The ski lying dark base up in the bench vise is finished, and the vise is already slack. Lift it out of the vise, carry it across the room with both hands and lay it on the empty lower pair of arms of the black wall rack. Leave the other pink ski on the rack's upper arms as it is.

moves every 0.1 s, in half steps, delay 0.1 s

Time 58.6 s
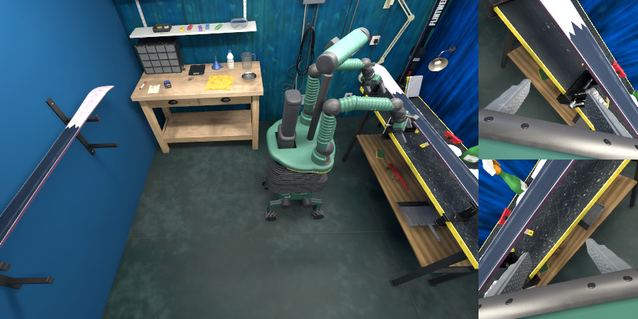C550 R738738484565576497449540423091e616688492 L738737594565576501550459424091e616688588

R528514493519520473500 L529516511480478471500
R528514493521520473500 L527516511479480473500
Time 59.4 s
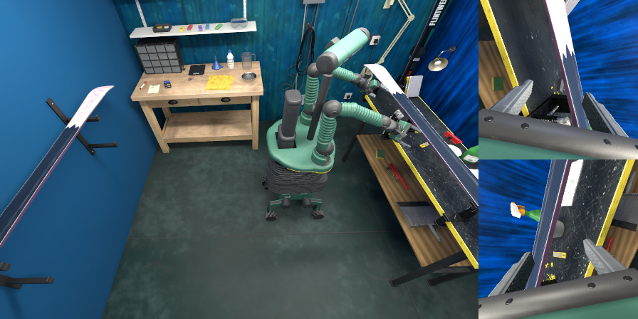C550 R750745481588548497456578455087e616688489 L750744598588547502543421456087e615688590

R520512495519508479500e523502445 L521512509481490479500e524502545
R522512495519506479500e530502458 L520512507481492479500e530502534
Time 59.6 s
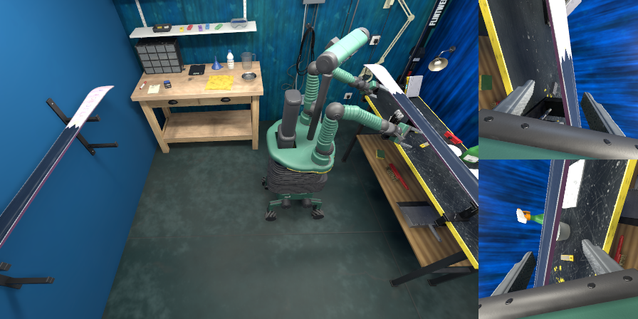C550 R753746480591541497461584463082e617688484 L753745599592540503538415463082e617688596

R524512495521506477500 L522514507479494477500
R526514495523506475500 L524514509479494475500
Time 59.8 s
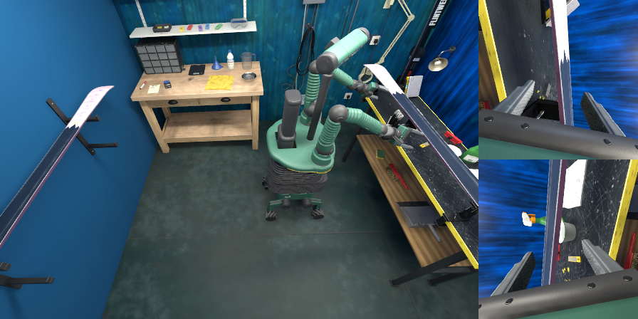C550 R755748480594534498467589470082e621688479 L755747599594533502532410470082e620688600

R518508499517504481500 L518508505485496483500
R506500500 L506500502494500492500e519498479
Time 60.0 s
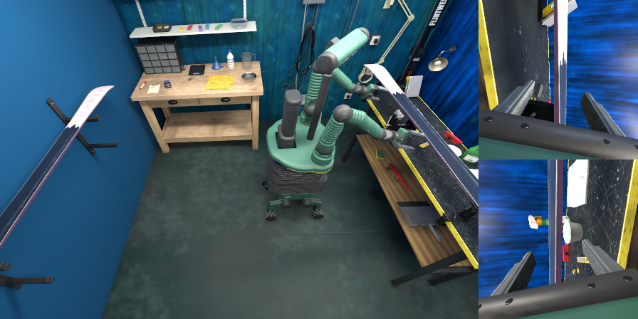C550 R758749480597526499475594478082e626688479 L758749600597525502525406478082e626688600

R496496496502500498496 L496496502498500498496
R502500494506502492500 L502502506494498492500
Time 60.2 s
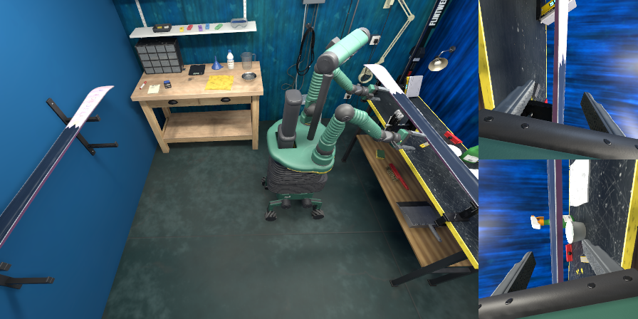C550 R759750480597524499476595479082e628688480 L759749600597523501523405479081e628688598

R518508491515504481500 L517508509485496481500
R522510497515500481500e572506610 L520510505485498483500e569508404
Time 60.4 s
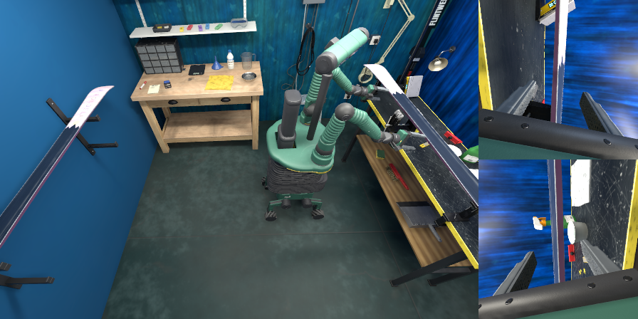C550 R759750479598520498480597483078e630688482 L759749601598519502519403483078e630688595

R512504503510498491500e540508566 L512506499491500490500e534506462
L498498502496500496500e508502504
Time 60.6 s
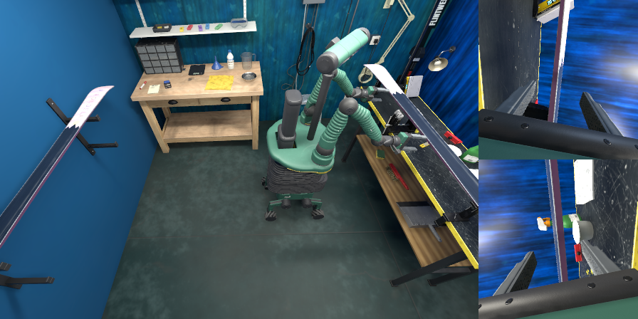C550 R762752478599514500486598488078e638689494 L762751601599514501514402488078e637689584

Le499500512
hold
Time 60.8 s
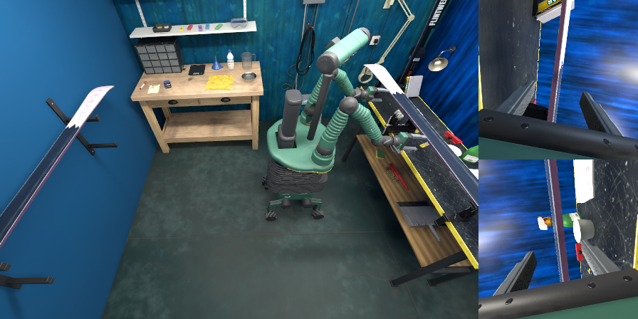C550 R762751479599514500486598489078e639689496 L761751602599513501513402489078e638689584

Re504500496
Re501498488
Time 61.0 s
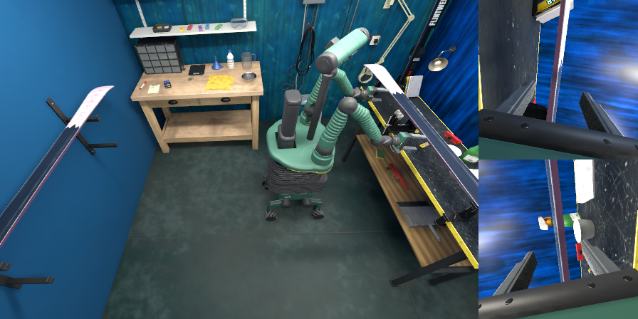C550 R761751479599514500486598489078e638689495 L761751602599513501513401489078e638689586

Re499498484
Re497500484
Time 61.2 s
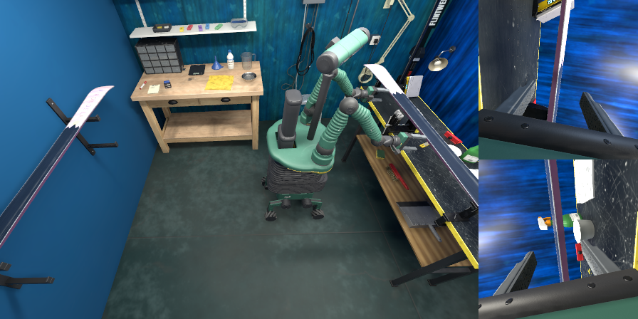C550 R762751479599514500486598489078e638689494 L762751601599513501513402489078e638689585

hold
R502498500502500496497e512502501 L502498500498500496497
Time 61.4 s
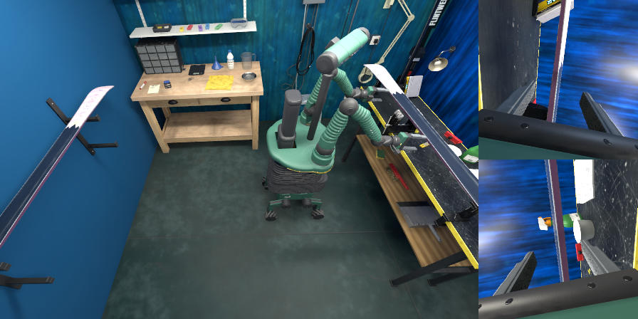C550 R762751479599514500486598489078e638688492 L761751601599513501513402489078e638689585

R512504497511500485500e550512531 L512504503489500487500e549512471
R520512493517500479500 L520510507483500481500
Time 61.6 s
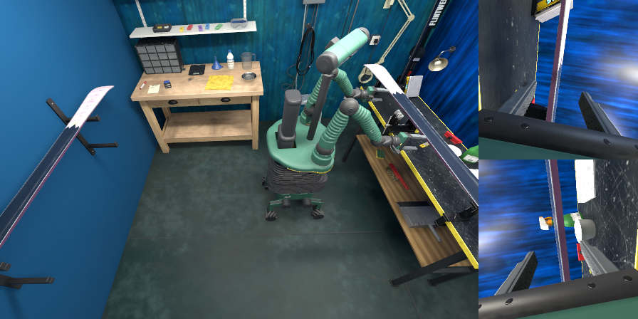C550 R762751479599511500489599490075e639689492 L762751601599511501511401490075e639689584

R520512499515500483500 L519512509485498483500
R512504497509500489500 L510506503489500489500
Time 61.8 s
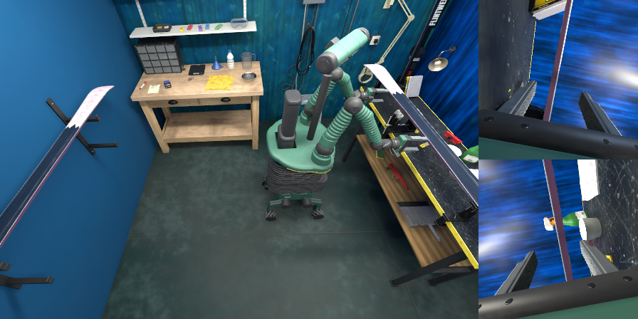C550 R765753478600504500496600497075e647691498 L764753602600504500504400497075e647691580

R500496498506500494500 L498498502
R494494500502500496500
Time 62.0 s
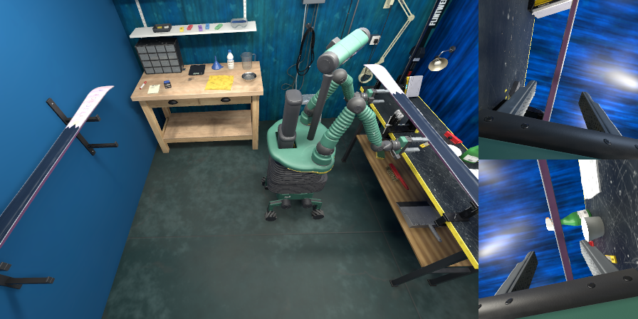C550 R766754478600501500499600500075e652693500 L766754603600501500501400500075e652693578

hold
hold
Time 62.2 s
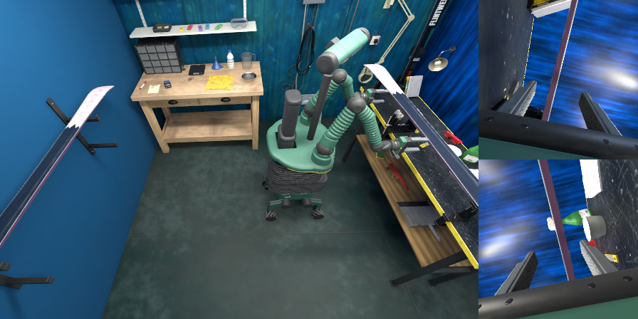C550 R765753478600500500500600500075e653693501 L765753603600500500500400500075e653693578

L500498500
hold
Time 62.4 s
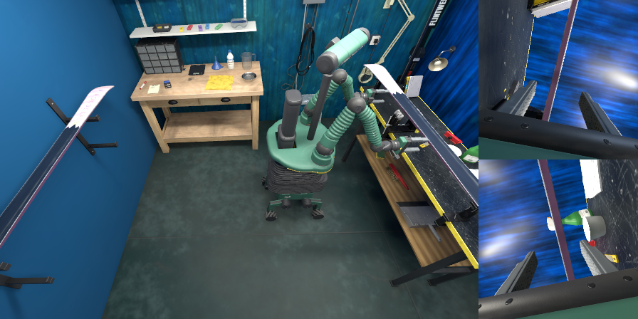C550 R766753478600500500500600500075e653693501 L765753603600500500500400500075e653693578

R496496498
R496494498
hold
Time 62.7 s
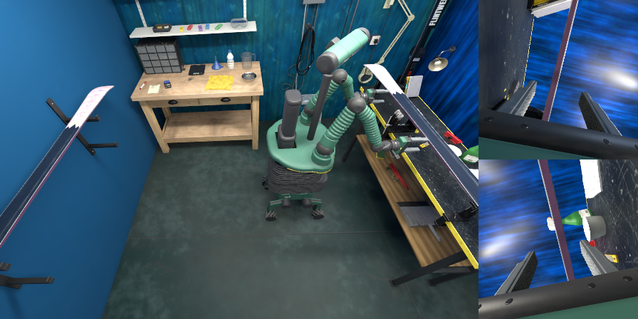C550 R766753478600500500500600500075e653693501 L765753603600500500500400500075e653694577

hold
R498498500500500500497 L500496500500500498497
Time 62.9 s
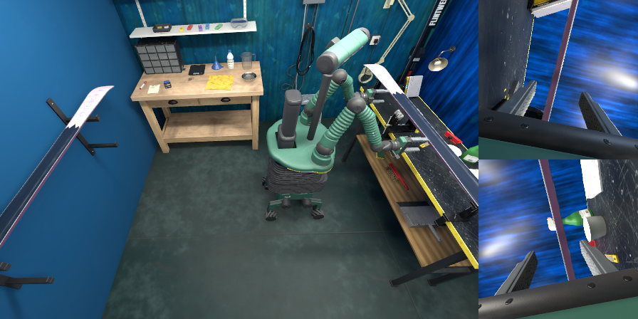C550 R765753478600500500500600500075e652693501 L765753603600500500500400500075e653694577

R508498500 L508498500
R522502497500500500491 L522502497500500500489
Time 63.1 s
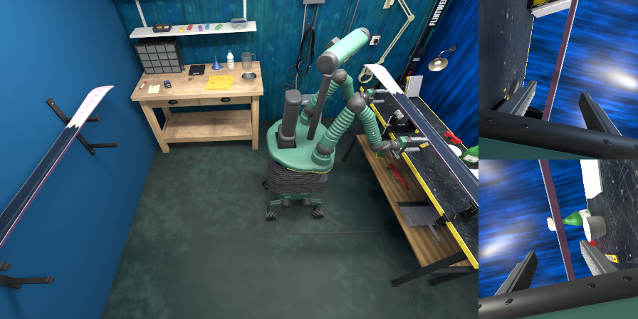C550 R765753478600500500500600500072e652693501 L765753603600500500500400500074e653694577

R546506494 L546506496
R568508492500500500491 L568506492500500500490
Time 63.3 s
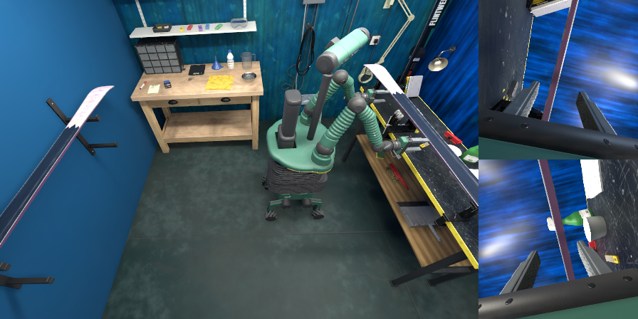C550 R768753477600500500500600500063e655694502 L768754602600500500500400500063e655695576

R586508493 L586508491
R592504495500502500493 L592506495500498500494e565546475
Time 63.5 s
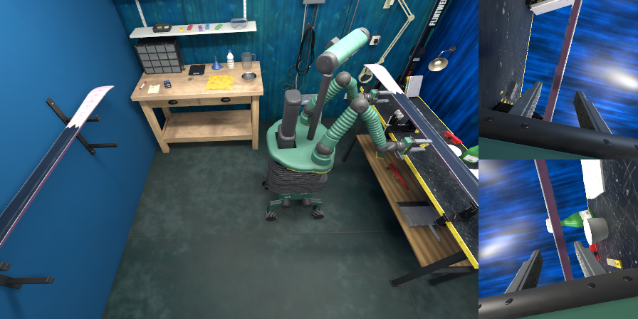C550 R775755477600500501500600500054e661697504 L775755602600500500500400500053e661698574

R586500497 L586502497e559546479
R574498500 L576498496500500500500e550540489
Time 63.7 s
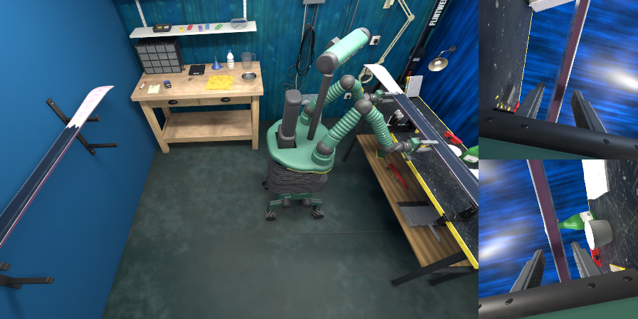C550 R785756476600500500500600500047e668702506 L785756601600500500500400500047e667703571

R552496499 L552496499
R532494500 L530496500
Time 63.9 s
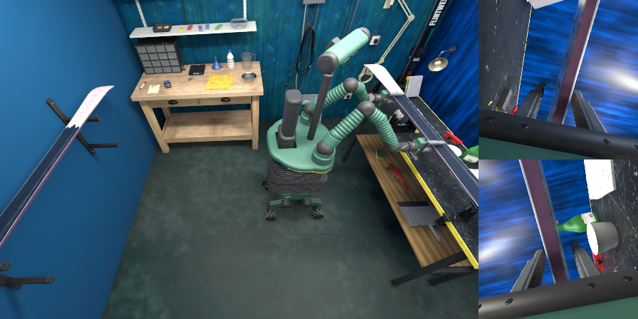C550 R794756476600501500499600500047e673706507 L794756601600500500500400500047e673707570

R512492501 L512494501
L502494500500500500497
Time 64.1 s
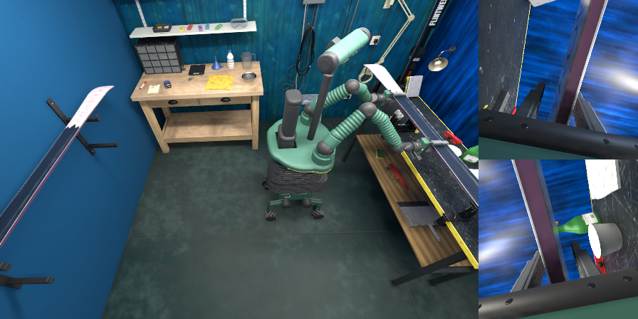C550 R797756476600501500499600500047e675708507 L797756601600500500500400500047e675709570

hold
R498496500500500500460 L496496500500500500460
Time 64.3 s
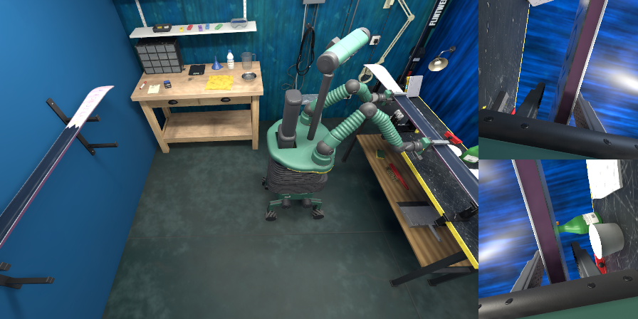C550 R798756476600500500500600500047e676708507 L799756601600500500500400500044e675709570

R498498500500500500460 L498496500500500500460
R498496500500500500460 L498496500500500498469
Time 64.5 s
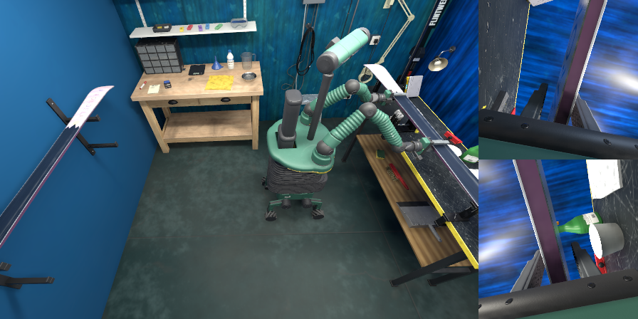C550 R798756476600500500500600500047e676708507 L799756601600500500500400500038e675709570

R498496500500500500470
hold
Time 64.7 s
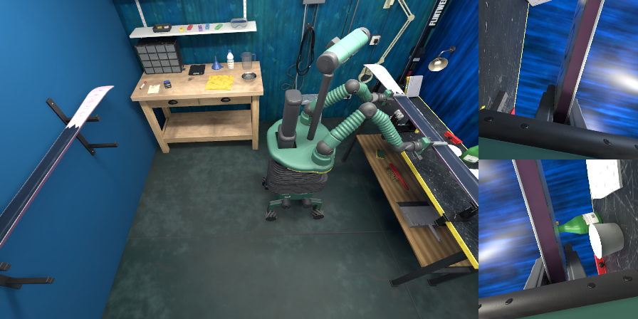C550 R798756476600501500499600500017e676708507 L799755601600500500500400500014e675709570

hold
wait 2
R498488500e498500504 L498492500
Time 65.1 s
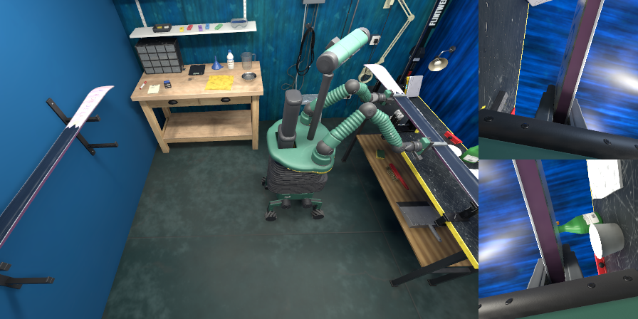C550 R798756476600500500500600500017e676708507 L799755601600500500500400500014e675709570

R498478500 L498482500
R498456500 L498460500
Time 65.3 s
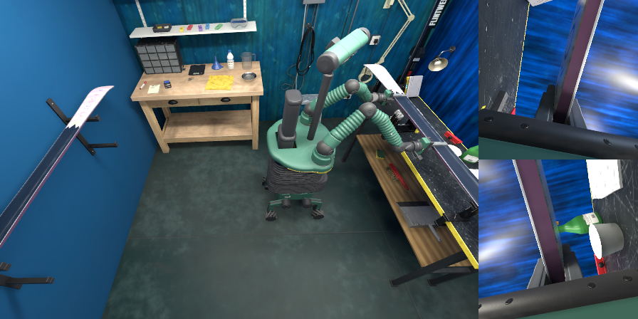C550 R798756476600501500499600500017e676708507 L799755601600501500501400500014e675708570

R494436500 L494438500
R480422501 L482420501500500496500
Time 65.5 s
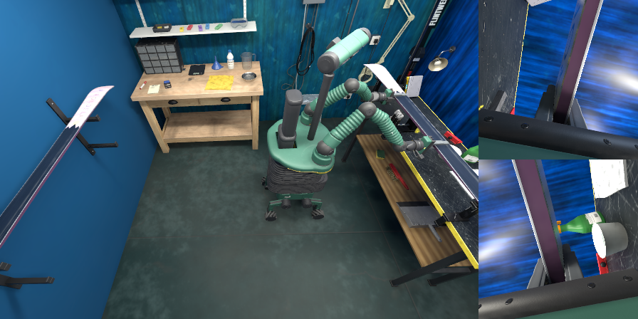C550 R799751476600501500499600499017e674707507 L799752601600501500501400500014e673707571

R462420502 L462424502
R432434504 L430438504e435456513
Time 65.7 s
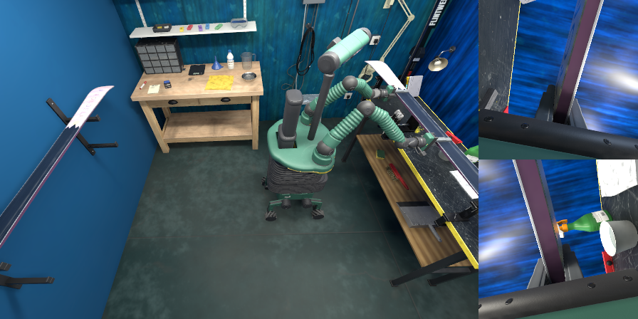C550 R798746476600501500499600499017e669703505 L798747601600501500501400500014e669703573

R406456507 L404454507e423456518
R394470506 L394472508e414456539
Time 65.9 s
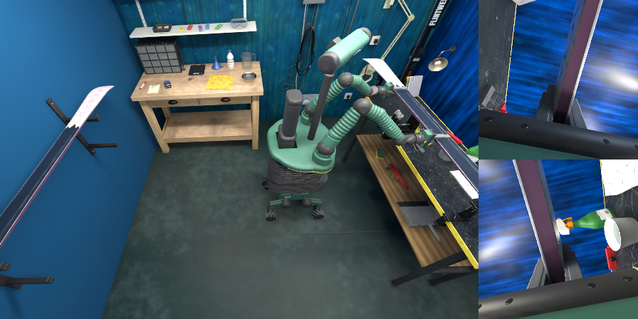C550 R789739476600501500499600499017e661697503 L789740601600501500501400500014e661698574

R394476508 L394480508e409460557
R398482507502498500500 L396480508
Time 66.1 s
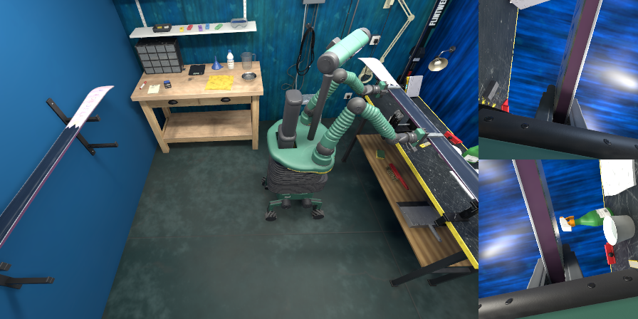C550 R778737477600500499500600499017e651692499 L778738602600501500501400500014e652693579

R404482507 L402482507
R416482504 L418484504500500500500
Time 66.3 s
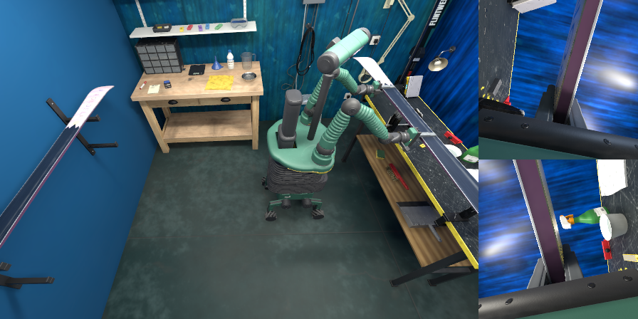C550 R768736477600500500500600499017e640689493 L767737603600500501500400500014e641689585

R434486503 L434484503
R456488504 L454490502
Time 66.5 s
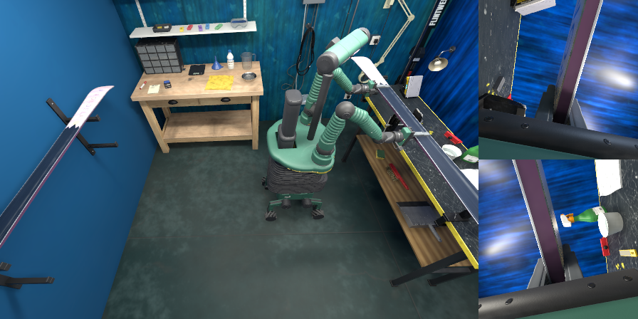C550 R759735478600501500499600499017e630688485 L759736603600500500500400500014e631688592

R474490503 L472490503
R488492503
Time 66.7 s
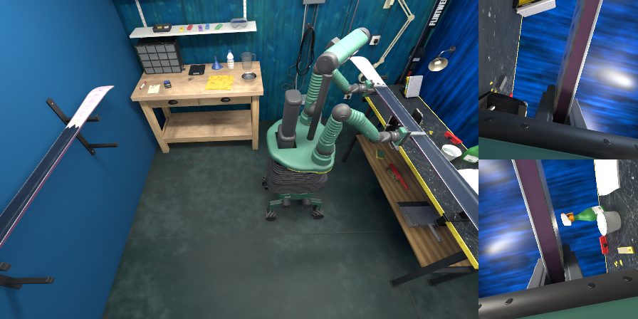C550 R756735478600500500500600499017e625688481 L755735603600500501500400500014e625688596

hold
L496492500
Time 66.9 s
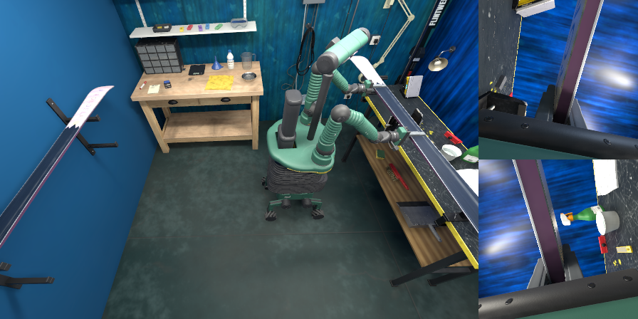C550 R755735478600501500499600499017e623688479 L755735603600500500500400500014e623688597

hold
R494492500 B500499499
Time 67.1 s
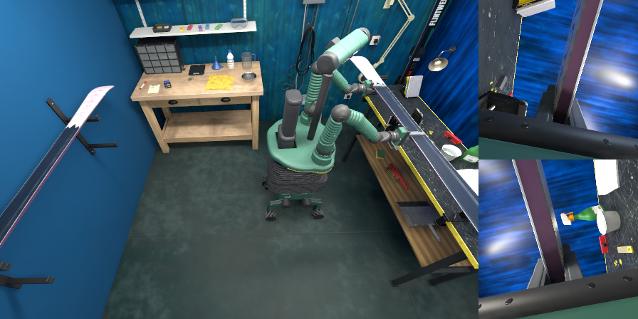C550 R755735478600500501500600499017e623688479 L755735603600500500500400500014e623688597

B497497494
B491493484
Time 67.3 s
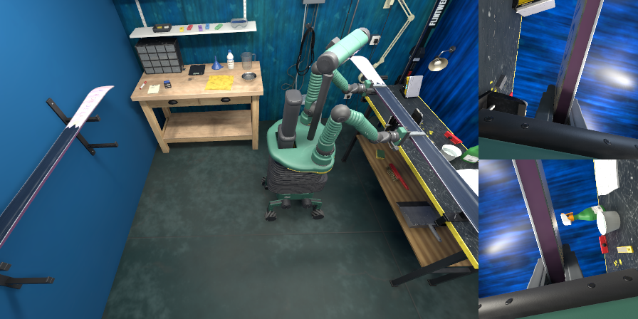C550 R755734478600500500500600499017e623688479 L755735603600500500500400500014e623688597

B485489473
B479485462
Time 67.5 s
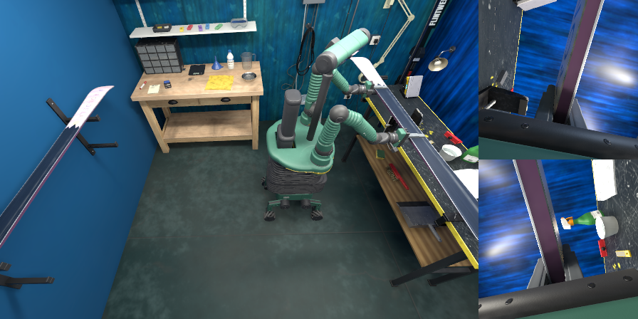C550 R751735473600501497499600499017e619688477 L755735597600500497500400500014e623688595

B474481452
B469478443
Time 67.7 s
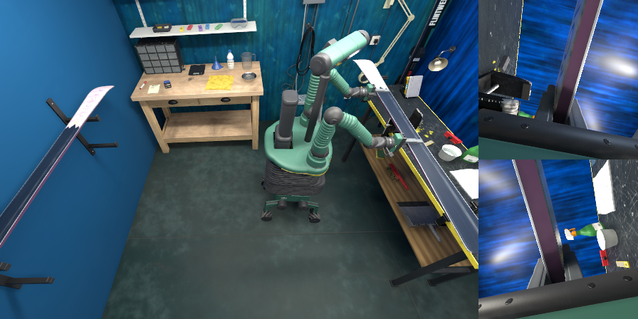C550 R741734459600500491500600499017e612688474 L753735584600500490500400500014e621688591

B465476436
B461474431
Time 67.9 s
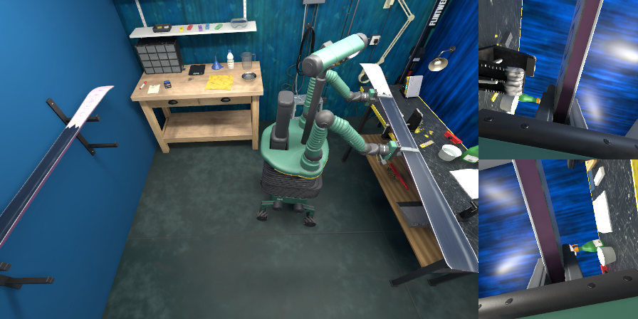C550 R726735442598500481500600499017e599688469 L749735564598500481500400500014e619688585

B459472427
B458472424
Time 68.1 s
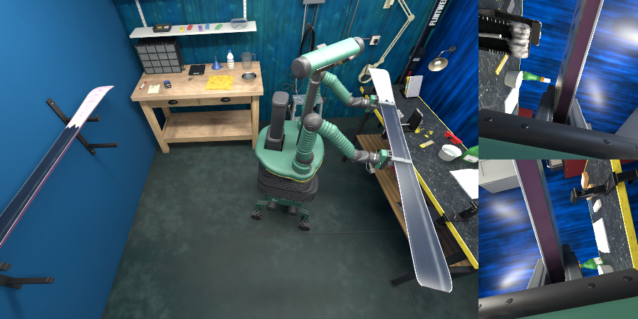C550 R705735423596500471500600499017e583688464 L742735543596500471500400500014e616688578

B458472423
B458472425
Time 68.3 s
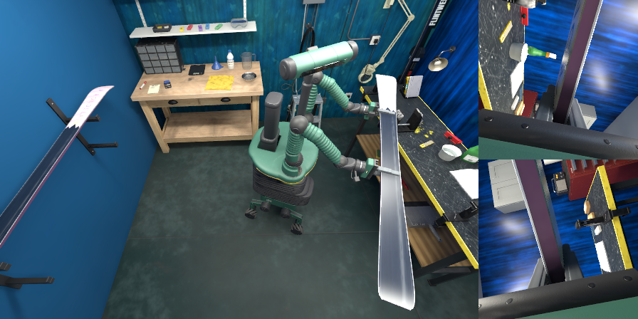C550 R681734406591500460500600499017e566688462 L732735520591500459500400500014e611688570

B460473428
B462475432
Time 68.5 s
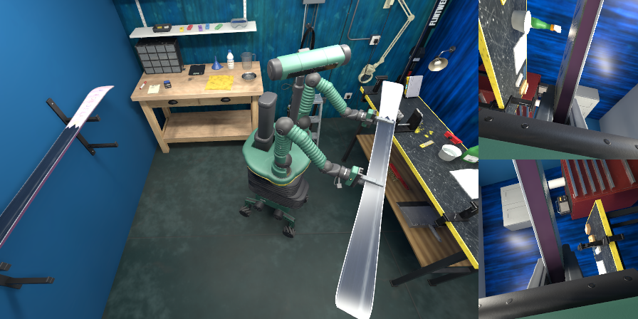C550 R656735392586500449500600500017e548688461 L720735499586500449500400500014e606688563

B466477438
B471479446
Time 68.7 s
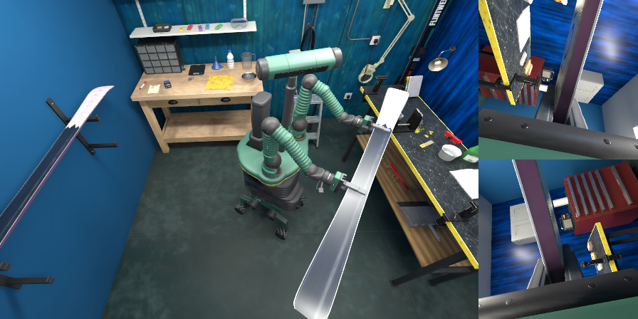C550 R632735382581500441500600500017e531688462 L707734482580500440500400500014e600688558

L502498508 B476482455
B481486466
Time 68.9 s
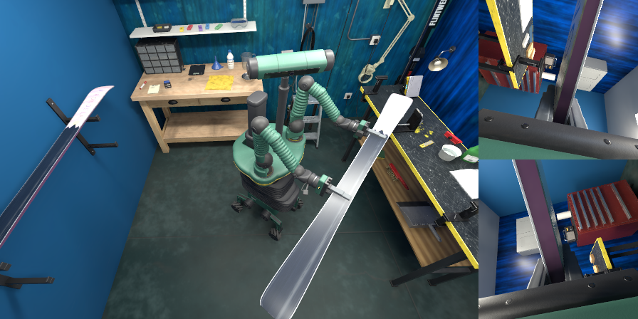C550 R614734377576499435500600499017e518688464 L696734470575500434500400500014e595688554

B487491476
B493495487
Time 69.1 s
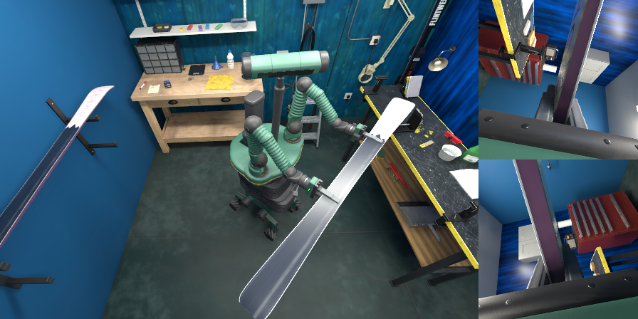C550 R602734374572500431500600500017e510688466 L689734464572500431499400500014e591688551

B498499495
B502500495
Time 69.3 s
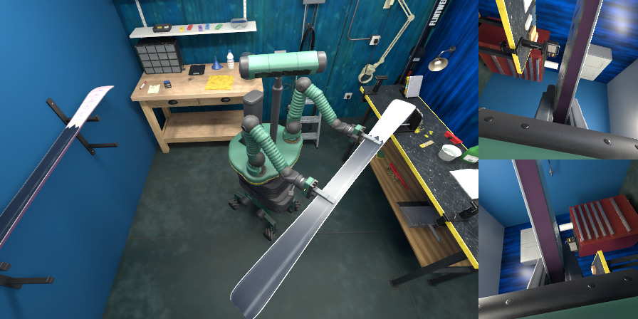C550 R598734373571500430500600500017e507688467 L687734462571500430500400500014e590688550

B503500490
B504499483
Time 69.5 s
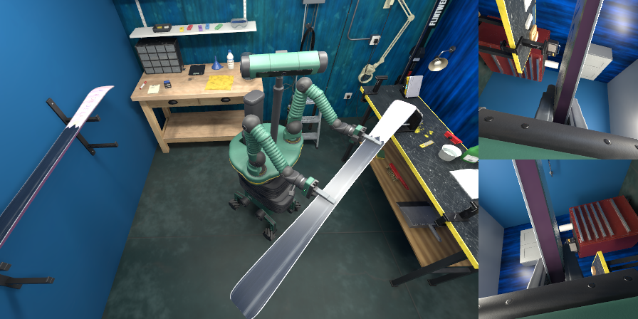C550 R599734373571500429499600499017e507688468 L688735461570500429500400500014e590688550

B505499476
B506499471
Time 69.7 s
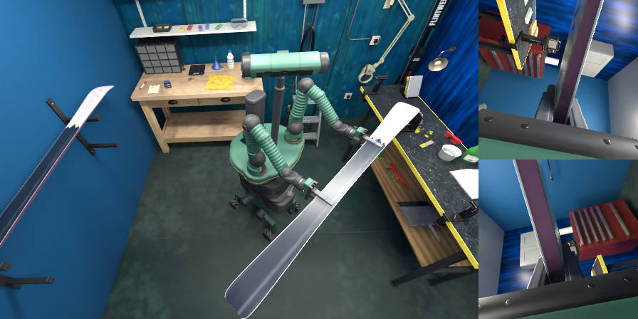C550 R595734370568500427499600500017e506688468 L686735455568500427500400500014e592688548

B506499465
B507498459
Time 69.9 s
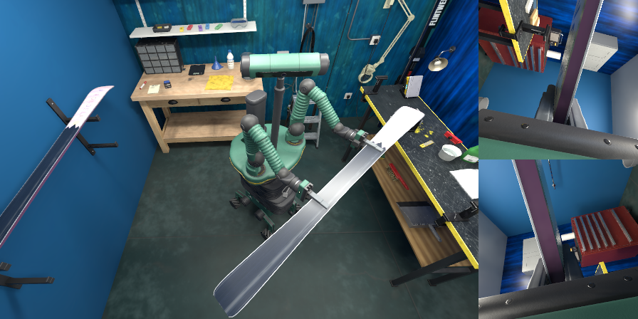C550 R588734367565500424500600500017e504688468 L683735447564500424500400500014e594688545

B509498454
B510498450
